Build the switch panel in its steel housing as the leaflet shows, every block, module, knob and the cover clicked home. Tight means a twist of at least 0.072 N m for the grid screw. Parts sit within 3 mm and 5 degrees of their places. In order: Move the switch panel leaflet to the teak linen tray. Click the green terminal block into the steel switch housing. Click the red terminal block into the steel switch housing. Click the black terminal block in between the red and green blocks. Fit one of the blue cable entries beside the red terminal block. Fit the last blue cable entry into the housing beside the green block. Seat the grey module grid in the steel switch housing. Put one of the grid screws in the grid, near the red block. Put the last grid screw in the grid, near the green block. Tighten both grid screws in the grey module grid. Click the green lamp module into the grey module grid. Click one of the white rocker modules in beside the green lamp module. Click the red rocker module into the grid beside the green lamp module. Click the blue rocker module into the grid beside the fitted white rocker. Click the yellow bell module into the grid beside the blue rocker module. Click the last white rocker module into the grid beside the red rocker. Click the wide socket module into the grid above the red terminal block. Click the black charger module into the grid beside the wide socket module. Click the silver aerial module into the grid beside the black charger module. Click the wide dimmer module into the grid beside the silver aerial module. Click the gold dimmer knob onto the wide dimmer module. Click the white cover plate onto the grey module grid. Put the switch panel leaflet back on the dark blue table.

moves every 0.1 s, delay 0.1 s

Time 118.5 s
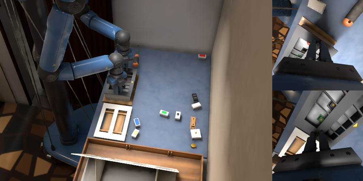C549 R471830540500600500571500570015e398761510 L479830582500600500594500535015e420769636

R500501500500446500500 L500501500500446500500
R500502500500445500500 L500502500500445500500
R500502500500445500500 L500502500500445500500
R499501500500446500500 L500501500500446500500
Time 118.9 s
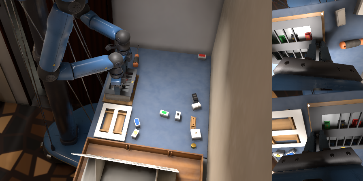C549 R471830540500600500507500600015e398760510 L479830582500600500547500588015e420769636

R499501500500446500500 L500501500500446500500
R500501500500445500500 L500501500500445500500
R500501500499445500500 L500501500500445500500
R500501500499446500500 L500501500500446500500
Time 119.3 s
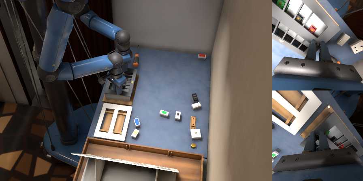C549 R471830540500600500423500564015e397760510 L479830582500600500456500590015e420769636

R500501500500446500500 L500501500500446500500
R500501500500446500500 L500501500500446500500
R500501500500446500500 L500501500500446500500
R500501500500445500500 L500501500500445500500
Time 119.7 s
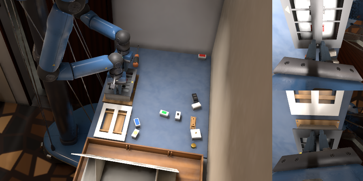C549 R471830540500600500400500497015e397760510 L479830582500600500407500538015e420769636

R500501500500445500500 L500501500500445500500
R500501500500450500485 L500501500501450500485
R500501500500469500500 L500501500501469500500
R500501500500489500500 L500501500500489500500
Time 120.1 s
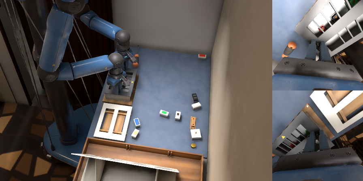C549 R471830540500600500441500419015e397760510 L479830582500600500413500450015e420769636

hold
hold
hold
R500501500500504500500 L500501500500504500500
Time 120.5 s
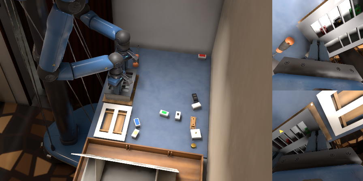C549 R471830540500600500450500414008e397760510 L479830582500600500419500442008e420769636

R500501500500523500500 L500501500500523500500
R500501500500544500500 L500501500500544500500
R500501500500553500500 L500501500500553500500
R500501500500554500500 L500501500500554500500
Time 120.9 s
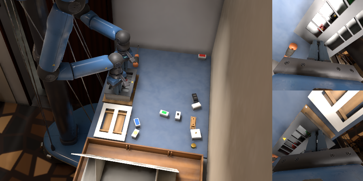C549 R471830540500600500430500429008e397760510 L479830582500600500407500463008e420769636

R500501500500554500500 L500501500500554500500
R500501500500554500500 L500501500500554500500
R500501500500555500500 L500501500500555500500
R500501500500555500500 L500501500500555500500
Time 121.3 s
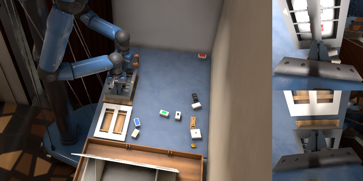C549 R471830540500600500401500514008e398760510 L479830582500600500415500553008e420769636

R500501500500554500500 L500501500500554500500
R500501500500554500500 L500501500500554500500
R500501500500555500500 L500501499500555501500
R500501500500555500500 L500501499500555501500
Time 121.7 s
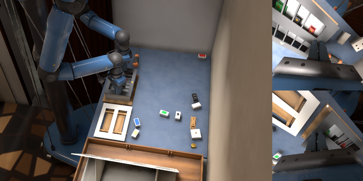C549 R471830540500600500444500583008e398760510 L479830582501600500482500598008e420769636

R500501500500554500500 L500501499500554500500
R500501500500554500500 L500501499499554500500
R500501500500554500500 L500501499499555500500
R500501500500555500500 L500501499500555500500
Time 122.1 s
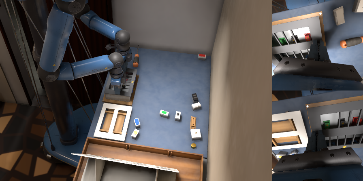C549 R471830540500600499523501597008e398761510 L479830582500600500561500579008e420769636

R500501500500555500500 L500501499500554500500
R500501500500554500500 L500501499500554500500
R500501500500554500500 L500501499500554500500
R500501500500555500500 L500501499500555501500
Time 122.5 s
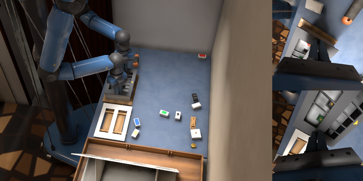C549 R471830540499600500588501548008e398761511 L479830582500600500600500508008e420769636

R500501500500555499500 L500501499500555501500
R500501500500554499500 L500501499500554500500
R500501500500554500500 L500501499499554500500
R500501500500551500500 L500501499499551500500
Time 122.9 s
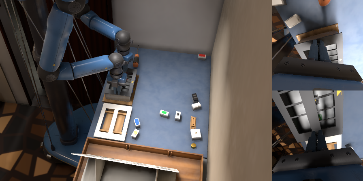C549 R471830540500600500595500467008e398761510 L479830582500600501573500432008e421769636

R500501500500531500500 L500501499500532500500
R500501500500511500500
hold
hold
